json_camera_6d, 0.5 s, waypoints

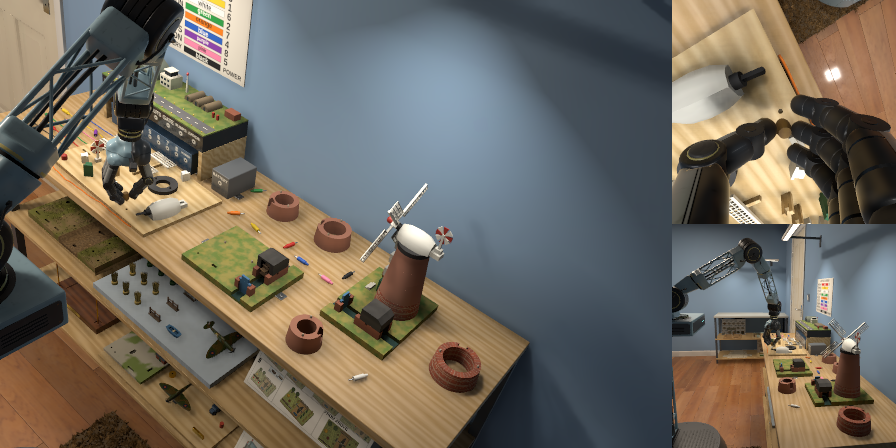R -584 -90 1713, -24 80 56, -92 0 -40, 14, tips 0 -20 176, 30 15 177, 0 18 178, -30 15 177. Base. Camera 1106, 18 -79 -58
{"arm": {"position": [-0.584, -0.090, 1.713], "rotation": [0.320, 0.607, -0.728, -0.916, 0.001, -0.401], "gripper": 0.014, "thumb": [0.000, -0.020, 0.176], "index": [0.030, 0.015, 0.177], "middle": [0.000, 0.018, 0.178], "ring": [-0.030, 0.015, 0.177]}, "base": [0.000, 0.000, 0.000]}

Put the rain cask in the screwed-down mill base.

{"arm": {"position": [-0.469, -0.057, 1.645], "rotation": [0.101, 0.602, -0.792, -0.951, -0.177, -0.255], "gripper": 0.000, "thumb": [0.000, -0.017, 0.176], "index": [0.030, 0.016, 0.177], "middle": [0.000, 0.014, 0.177], "ring": [-0.030, 0.015, 0.177]}, "base": [0.000, 0.000, 0.000]}
